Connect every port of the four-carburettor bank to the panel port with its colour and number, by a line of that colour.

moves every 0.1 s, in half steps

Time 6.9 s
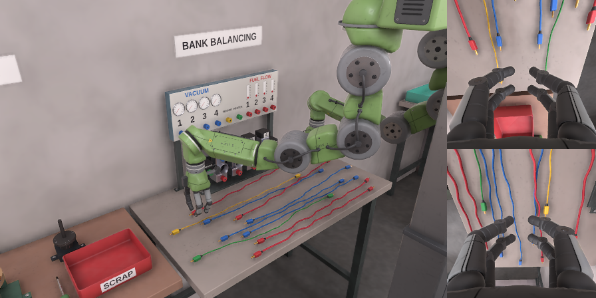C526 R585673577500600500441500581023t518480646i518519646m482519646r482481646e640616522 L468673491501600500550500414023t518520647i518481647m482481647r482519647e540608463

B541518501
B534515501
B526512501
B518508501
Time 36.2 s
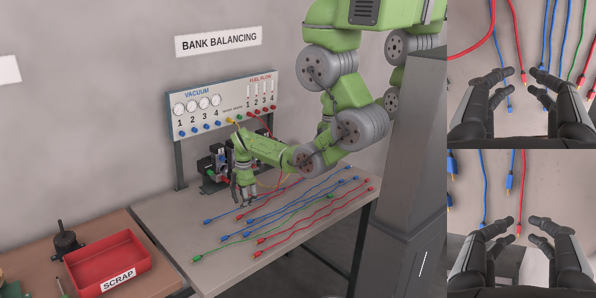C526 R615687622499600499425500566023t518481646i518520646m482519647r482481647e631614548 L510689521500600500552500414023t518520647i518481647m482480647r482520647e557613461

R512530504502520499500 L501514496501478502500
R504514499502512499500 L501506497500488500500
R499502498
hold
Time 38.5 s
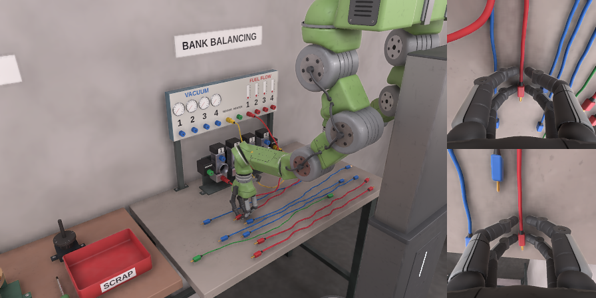C526 R617702623501600500430500572009t518489646i518514646m482514647r482487647e631617550 L510702521500600500565500424007t518511647i518488647m482486647r482513648e555616462

Rt500505500i500496500 L499500498t500495500i500505500r500500499
Rt500505500i500495500m500500499r500500499 Lt500495500i500506500
Rt500506499i500494499 Lt500494499i500506499
Rt500506500i500494500 Lt500493499i500507499
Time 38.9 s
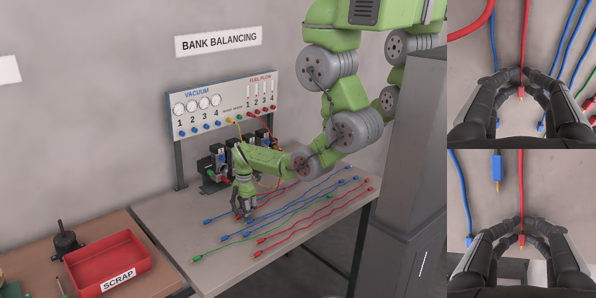C526 R617702623501600500430500572003t518492647i518511647m482514647r482486647e631617550 L510702521500600500565500424002t518509648i518491648m482486647r482514647e555616462

Rt500507500 Lt500493497i500510496m500509497r500492497
Rt500508497i500490496m500491497r500509497 Lt500482490i500525486m500524488r500477489
Rt500519489i500474485m500475488r500525488 Lt500472483i500538474m500537478r500464478
Rt500529481i500460474m500462478r500537478 Lt500469480i500542470m500539474r500461475
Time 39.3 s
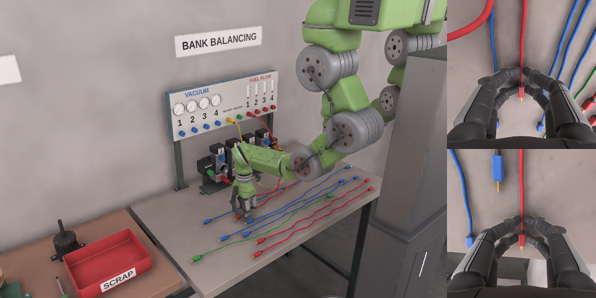C526 R617701623501600500430500572002t518493648i518511648m482513646r482488646e631617550 L510702520500600500565500424001t518508648i518491648m482489646r482512646e555616462

Rt500531480i500458471m500460475r500539475 Lm500538475
Lt500470481
R501498497 L502498499
R501486497r500537476 L502488499
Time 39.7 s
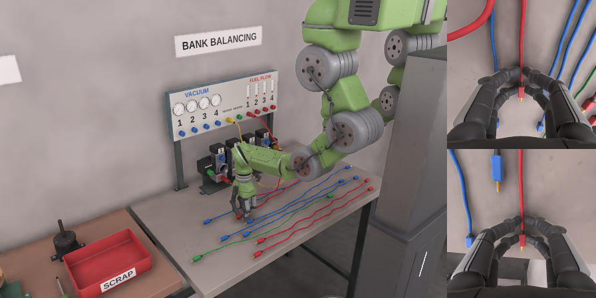C526 R617701623501600500430500572001t518494648i518511648m482512646r482490646e631617550 L510702521500600500565500424001t518508648i518491648m482489646r482512646e555616462

R500468500500498500500 L500472500502502499500
R500446500500492500500 L499454498502510499500
R501430497500484500500 L504446501500518500500
R499422498500474500500 L519450517498528501500
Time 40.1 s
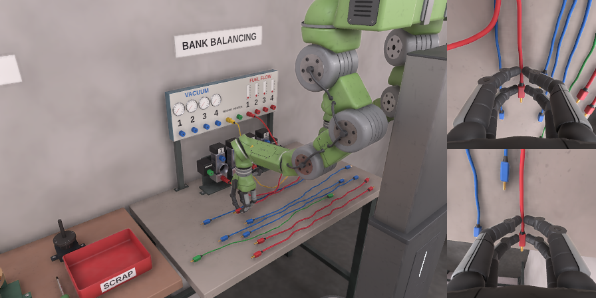C526 R617692623501600500426500567001t518494648i518511648m482512646r482490646e631615548 L510693521500600501560500420001t518508648i518491648m482489646r482512646e556614461

R499420498500468500500 L528460532500534500500
R496422499499466498500 L536470542500538500500
R491424499499468498500 L537474546500538500500
R478428497498468501500 L539474546500536500500
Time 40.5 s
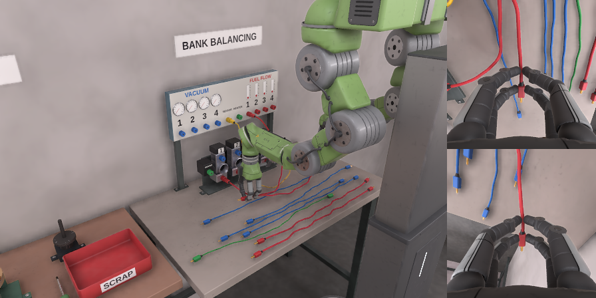C526 R616675623501600501412501548001t518494648i518511648m482512646r482490646e631611547 L517686529499600500537500407001t519508648i518491648m482489646r482512646e556612463

R466432495498466501500 L539476544500536500500
R455438492498466501500 L539476544502536499500
R446444491498468501500 L539474546501538497500
R442450491500468500500 L539476546499538498500
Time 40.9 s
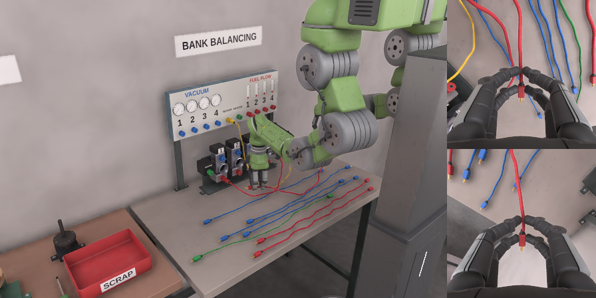C526 R608664622501600500404500528001t518494648i518511648m482512646r482490646e628607548 L525682538499600500514501401001t519508648i518491648m482489646r482512646e554611467

R438454492500468500500 L539478546500536500500
R435458491498468501500 L539478546502536499500
R433462490498468501500 L539478546500536500500
R433464490500466500500 L538482548500536500500
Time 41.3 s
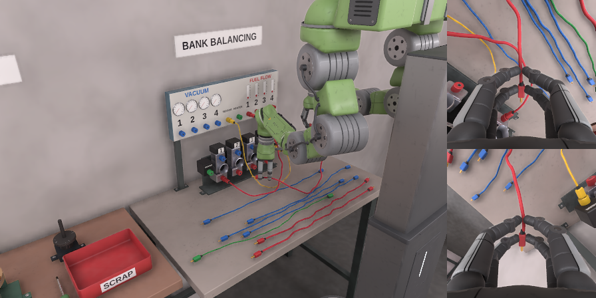C526 R593653620501600500400501502001t518494648i518511648m482512646r482490646e623602550 L534677549499600500483500401001t519508648i518491648m482489646r482512646e554610474

R433466490500466500500 L536486549499536498500
R433466490498468501500 L535490551501538497500
R431466490498468501500 L531496553502538499500
R431466490500468500500 L522510552502536499500
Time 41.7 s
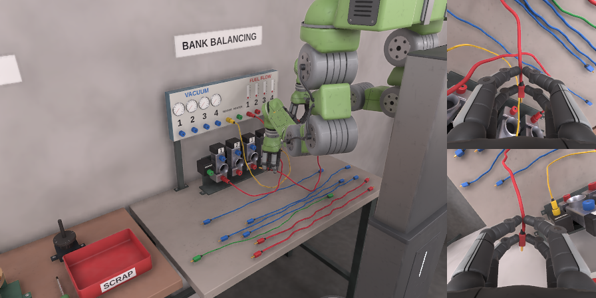C526 R579647619501600500402501478001t518494648i518511648m482512646r482490646e616598553 L541675560500600500457500410001t519508648i518491648m482489646r482512646e554609484

R431468490501468502500 L512526547500536500500
R429468491499468503500 L498540537500536500500
R432468492498468501500 L486548528502536499500
R435470497500468500500 L480546526502536499500
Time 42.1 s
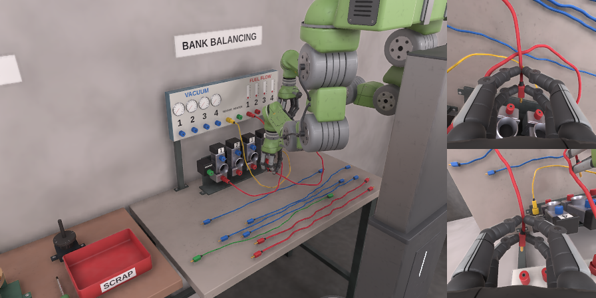C526 R564640618501600500410501455001t519494648i518511648m482512646r482490646e608593557 L542683569500600500435500424001t519508648i518491648m482489646r482512646e553610493

R442476499501468502500 L479538524502536499500
R461482505501474502500 L483520519502528499500
R479490507501482502500 L488506513503520501500
R493496505
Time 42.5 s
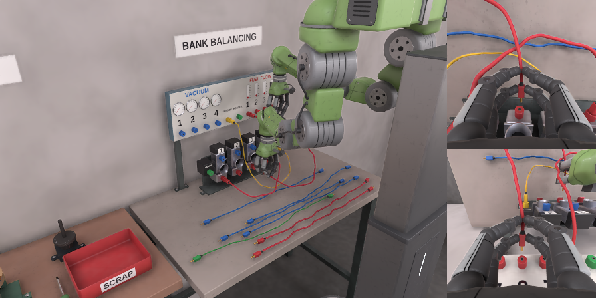C526 R555637619501600500420500440001t519494647i518511648m482512646r482490646e603590560 L538688574501600500421500438001t519508648i518491648m482489646r482512646e551611499

R500498500500498500500
R503498497500500500500
L501498497500500500500
hold
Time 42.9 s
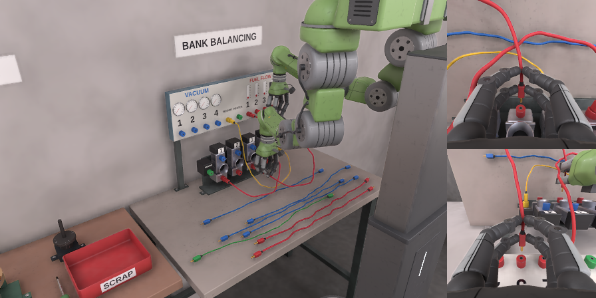C526 R554637619500600500421500438001t519494647i518511648m482512646r482490646e602589560 L538688574500600501420500441001t519508648i518491648m482489646r482512646e551611499

hold
hold
hold
R496496508500496500500 L494500506500502500500
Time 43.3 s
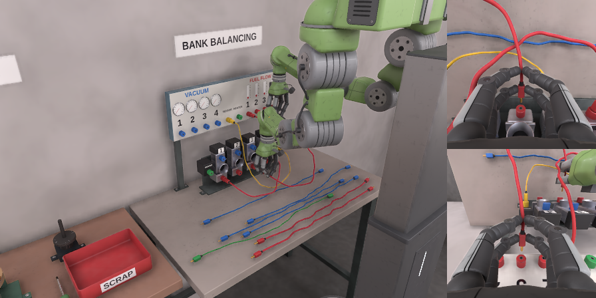C526 R554637619500600500421500438001t519494647i518512648m482512646r482490646e602589560 L538688574500600500420500441001t519508648i518491648m482489646r482512646e551611499

R491496518500494500500i500457470 L486502515498502501500
R486496522 L484502520
R486500520 L483500519
R486498515 L484498516
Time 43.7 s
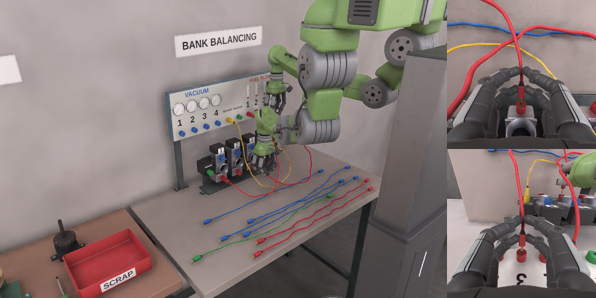C526 R552637624500600500423500436001t519495647i518512648m482512646r482490646e600587564 L535689578500600499419499441001t519508648i518491648m482489646r482512646e549609504

R489496512 L488496513
L494496506
hold
hold
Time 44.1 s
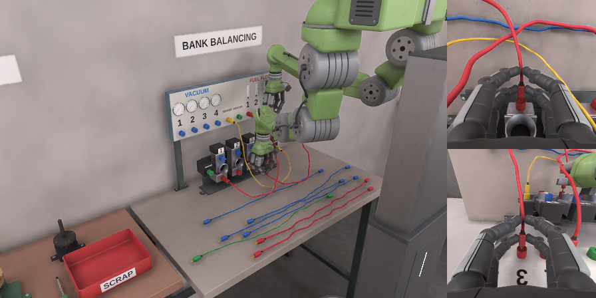C526 R551636625500600500423500436001t519495647i518512648m482512646r482490646e598586566 L534689579500600499419499441001t519508648i518491648m482489646r482511646e548608507

hold
hold
R498498501
hold
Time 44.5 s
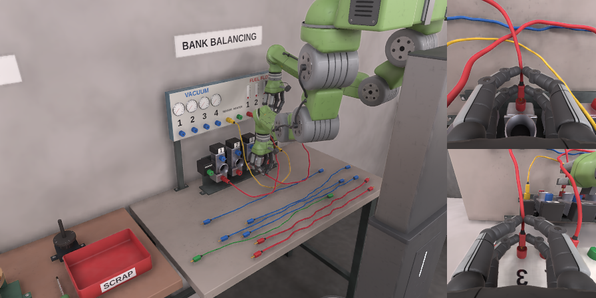C526 R551636626500600500423500436001t519495647i518512648m482513646r482490646e598586566 L534689580500600499419499442001t519508648i518491648m482489646r482511646e548608507

L498498505502500499500
hold
hold
L497496503
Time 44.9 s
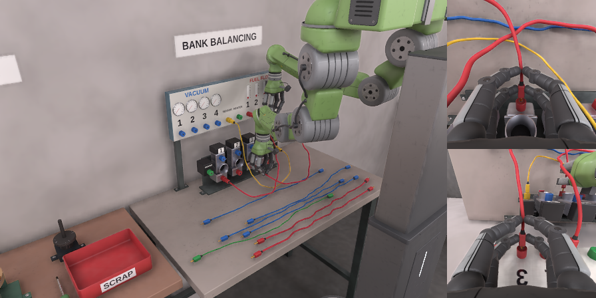C526 R551636626500600500423500436001t519495647i518512648m482513646r482490646e598586566 L534689580500600499419500442001t519508648i518491648m482489646r482511646e548608507

hold
R495498504 L493496509
R491496510 L487492517
R488496513 L481488526
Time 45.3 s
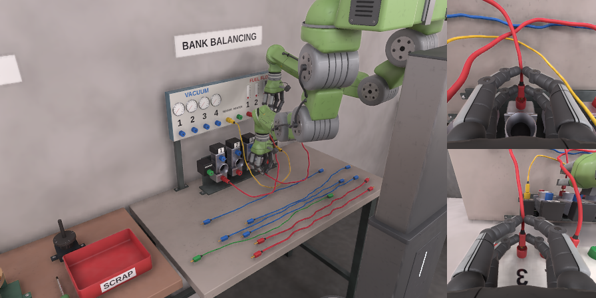C526 R550636626500600500423500436001t519495647i518512648m482513646r482490646e597585567 L533689581500600499419500442001t519508648i518491648m482489646r482511646e548607508

R486494515 L479488531
R485494518 L477488531
R482496521 L481490526
R480496522
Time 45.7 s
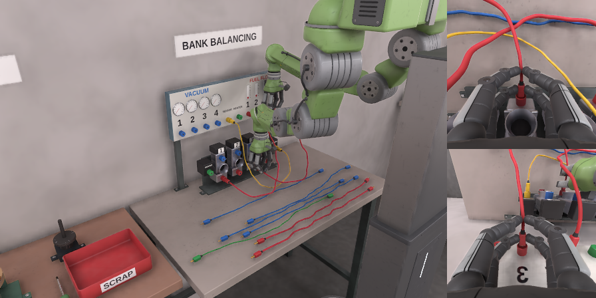C526 R550636627501600499423500436001t519495647i518512648m482513646r482490646e596584569 L532688582501600498419499442001t519508648i518491648m482489646r482511646e546605512

R482496521 L483492523
L483494523
R483496519
hold
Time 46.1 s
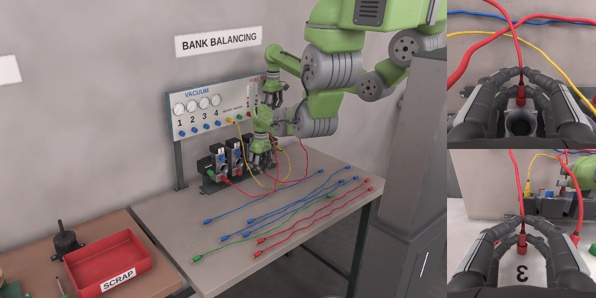C526 R549636627501600499423500436001t519495647i518512648m482513647r482490646e595583570 L532688582501600498419500442001t519508648i518491648m482489646r482511646e546605512

hold
R493498509503500501500t500528482i500458471m500461475r500536477e501514497 L491496512503500501500i500540472m500537476r500463476e497494503
R498500501500500500500t500518488i500469481m500471484r500525485e507520491 L498500501500500500500t500480488i500529482m500527485r500473485
R500500500t500499497i500491494m500491496r500505497e504508494 L498500501t500499496i500506494m500507496r500493496e504512488
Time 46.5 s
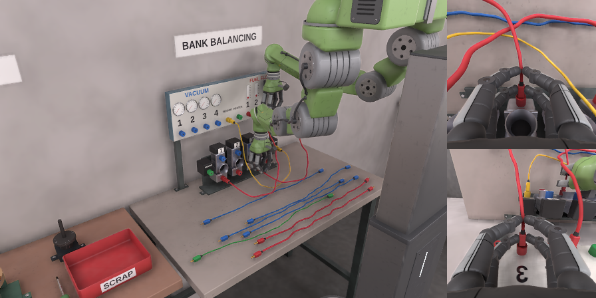C526 R549636627501600499423500436002t519494647i518511648m482513647r482490646e596585569 L532688582501600498418499442001t519508648i518491647m482488646r482511646e546604511

Rt500487499i500506498m500505500r500492501 L498500501500500500500t500510499i500491499m500493500r500507500
Rt500486500i500509499m500507500r500490501 Lt500512499i500488499m500492500r500509500
Rt499486501i500511500m500508500r500490501 L498496501t500513501i500487501m500491501r500509501
R504494494t500495500i500506500m500505500r500494500 L507490489t500505500i500493501m500495501r500505501
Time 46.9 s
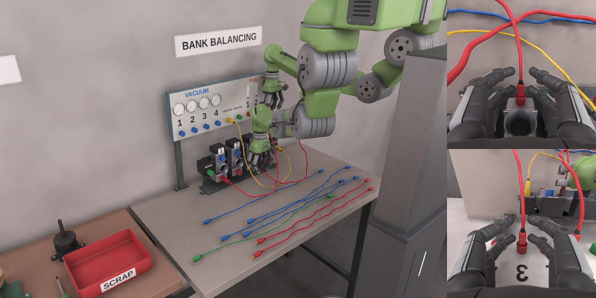C526 R549636628501600499423500436025t518479646i518519646m482520646r482480646e596585569 L532688582501600498418499442025t519521646i518480646m482480646r482520646e547606510

R510488486i500502500m500501500r500499500 L514474480i500499500m500499500
R515478476t500502500 L517448475t500498500i500501500m500501500r500499500
R516474473i500499500 L512424481r500499500
R510478482 L507414489
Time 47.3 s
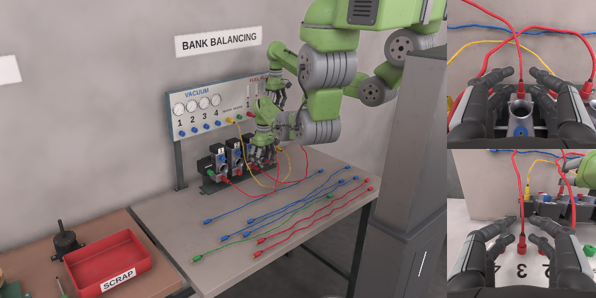C526 R552632624501600499423500436024t518480646i518520646m482520646r482480646e598586566 L535676578501600498418499442023t519520646i518480646m482480646r482520647e549606504

R504486492 L502412495
L500418500
L498426501
L498444501
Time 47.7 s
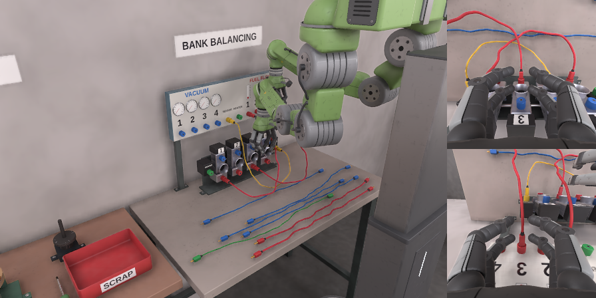C526 R552631624501600499423500436023t518481646i518520646m482520646r482480646e599585566 L535660579501600498418500442023t519519646i518480646m482480646r482520646e549600503

L501464497
R502496495 L502482495
hold
L499498498
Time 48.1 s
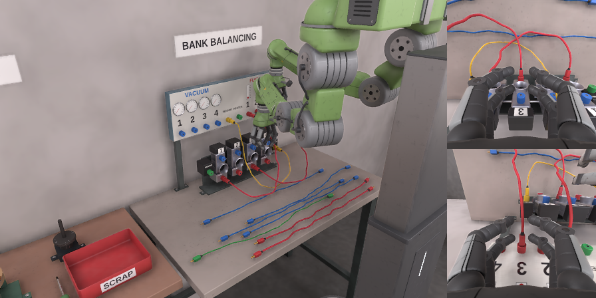C526 R552631624501600499423500436023t518481646i518520646m482520646r482480646e599585565 L535657578501600498418499442023t519519646i518480646m482480646r482520646e549598504

hold
B499500500
B490500500
B475500500
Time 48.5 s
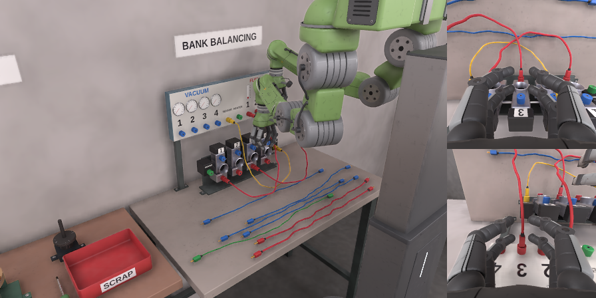C526 R553632623502600498423500436023t518481646i518520646m482520646r482480646e599585564 L535658578501600497418499442023t519519646i518480646m482480646r482520646e550598503

B461499500
B455499500
B460499500
B474500500
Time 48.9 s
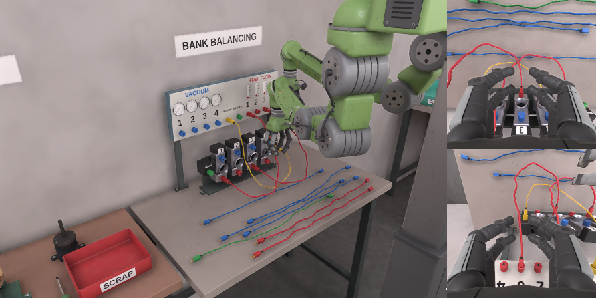C526 R566629606501600500423500436023t518481646i518520646m482520646r482480646e610585550 L548655561500600498418499442023t519519646i518480646m482480646r482520646e560598489

R493506509499500498500
hold
hold
hold
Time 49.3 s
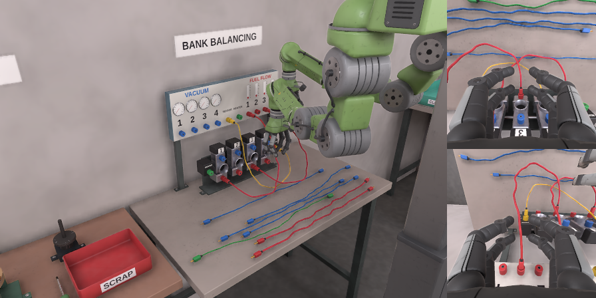C526 R563632609502600498423500436023t518481646i518520646m482520646r482480646e610584550 L545658564501600497418499442023t519519646i518480646m482480646r482520646e561598488

hold
hold
hold
hold
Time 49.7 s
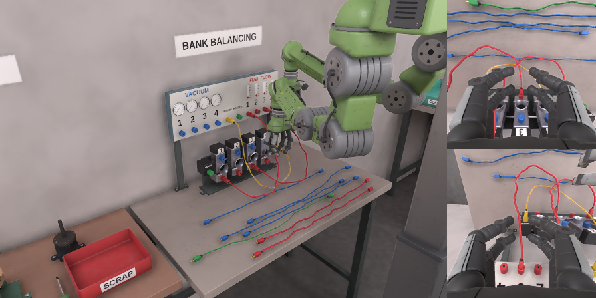C526 R565630607501600499423501436023t518481646i518520646m482520646r482480646e611585549 L548656561501600498418499442023t519519646i518480646m482480646r482520646e561598487

hold
hold
R502496495 L488506496
R516486480 L481508481500498500500
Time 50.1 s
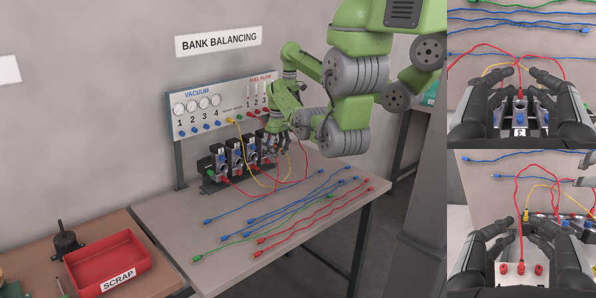C526 R564631608502600499423500436023t518481646i518520646m482520646r482480646e611584549 L545658562501600497418499442023t519519646i518480646m482480646r482520646e561598488

R534484463500508500500 L468512464501492502500
R544492457500516500500 L455516456503482501500
R551512465500524500500 L446522453500472500500
R552532480500530500500 L442526457500466500500
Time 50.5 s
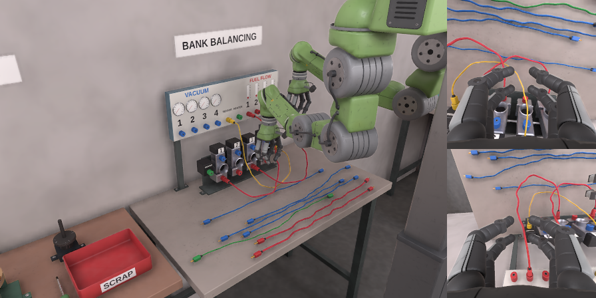C526 R573630601501600499417500444023t518481646i518520646m482520646r482480646e618587542 L537661555501600498426500433023t519519646i518480646m482480646r482520646e558601482

R550544491499532498500 L442528461500464500500
R549548495499532498500 L442526461501464502500
R549546495500532500500 L441524459501464502500
R550546493500532500500 L444524454501464502500
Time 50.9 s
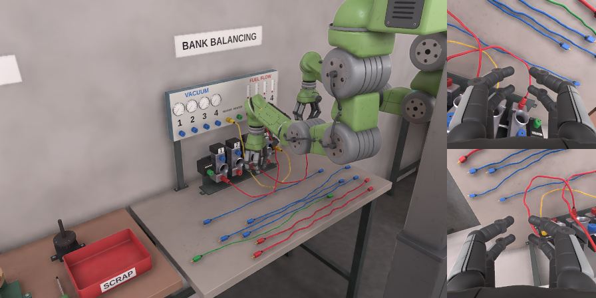C526 R583640600501600499406501465023t518481646i518520646m482520646r482480646e625594537 L524667547501600498446500416023t519519646i518480646m482480646r482520646e555603476

R548548492500532500500 L446522453501464502500
R547550494502532499500 L444524456499464503500
R543552496502532499500 L443524458499464503500
R540554499500532500500 L443526458500464500500
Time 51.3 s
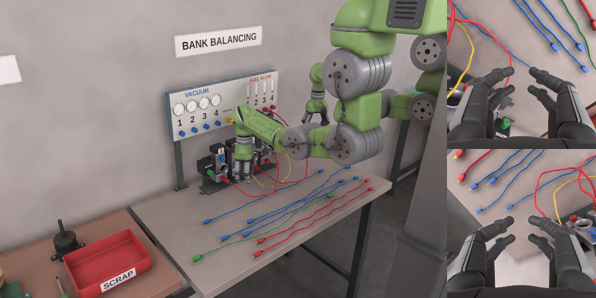C526 R594652598501600499400501491023t518481646i518520646m482520646r482480646e631600533 L511673537501600499474499404023t519519646i518480646m482480646r482520646e552605473

R537558498500532500500 L442526457500464500500
R535560496502534499500 L443526458501464502500
R528562496502532499500 L445524458501464502500
R525562498502532499500e511532494 L446524455501464502500e488502496
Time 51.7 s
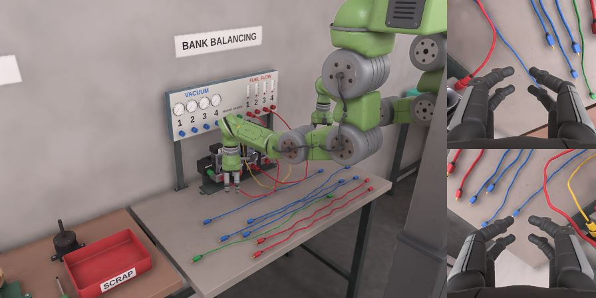C526 R600665598501600499401501515023t518481646i518520646m482520646r482480646e635605530 L498679528502600499500499400023t519519646i518480646m482480646r482520646e548607470

R516566498500532500500 L444524456501464502500
R508566499500532500500 L445526458501464502500
R503566501503532501500e499508503 L444526460501464502500e473512497
R501568502503532501500 L446528460499464503500
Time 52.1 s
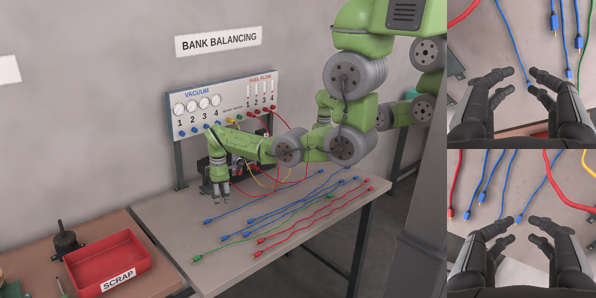C526 R602680599500600499408501538023t518481646i518520646m482520646r482480646e635610530 L486685519501600500527499404023t519519646i518480646m482480646r482520646e543608469

R500564500502532499500 L451530464499464503500
R500556500502530499500 L462532469501466502500
R500542500503526501500 L479528482501472502500
R502524499503518501500 L494520494501480502500
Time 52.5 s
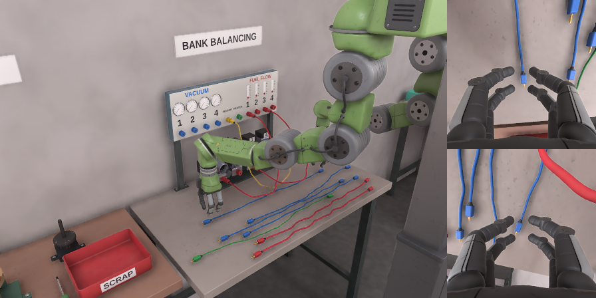C526 R601691599501600500417501556023t518481646i518520646m482520646r482480646e635612531 L479691515501600500548500412023t519519646i518480646m482480646r482520646e538609468

R501510497501510502500 L502510499500490500500
L504502499500496500500
R502498499500500500500
hold
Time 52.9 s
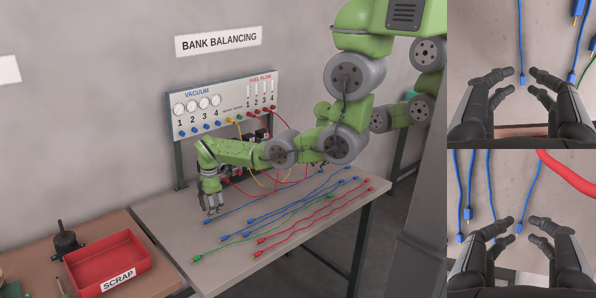C526 R601692599500600500419500559023t518481646i518520646m482520646r482480646e635612531 L479692515501600500551499414023t519519646i518480646m482480646r482520646e538609468

hold
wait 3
R503500497
L503498497
R504498499
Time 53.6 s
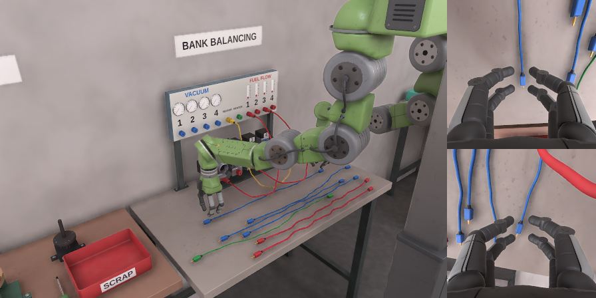C526 R602692599500600500419500559023t518481646i518520646m482520646r482480646e635613531 L480692514501600500550499414023t519519646i518480646m482480646r482520646e538609468

hold
hold
R501510496 L502508499501496502500
R502522493500502500500 L503520497501492502500
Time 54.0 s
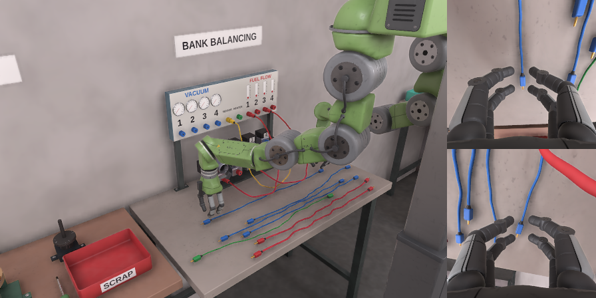C526 R602693598500600499419501559023t518481646i518520646m482520646r482480646e635613531 L480693514500600500552500415023t519519646i518480646m482480646r482520646e538609468

R502536495 L505534496500492500500
R501540497503504501500t500502500i500498500m500498500r500502500 L503540497500492500500t500498500i500502500m500502500r500497500
R501536497t500504500i500496500m500496500r500504500 L501534497t500495500i500504500m500505500r500495500
R501522497t500504500m500496500r500504500 L502522499i500504500
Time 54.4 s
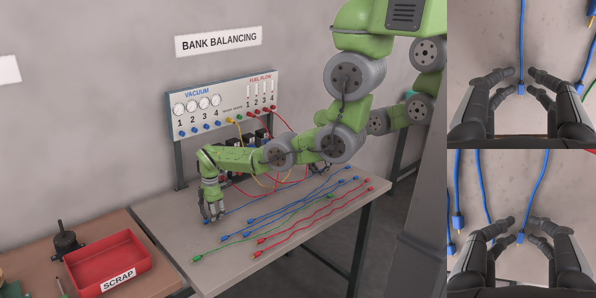C526 R602701598500600500420500560018t518483646i518517646m482517646r482482646e635615532 L480701514500600500556500417018t519516646i518482646m482483646r482517647e537611469

R501510497t500504500i500496500m500496500r500505500 L502510499t500495500i500504500m500505500r500495500
Rt500504500i500496500m500496500r500505500 Lt500495500i500504500m500505500r500495500
Rt500504500i500496500m500496500 Lt500495500i500504500m500505500r500495500
Rt500504500i500496500m500496500r500505500 Lt500495500i500504500m500501500r500499500
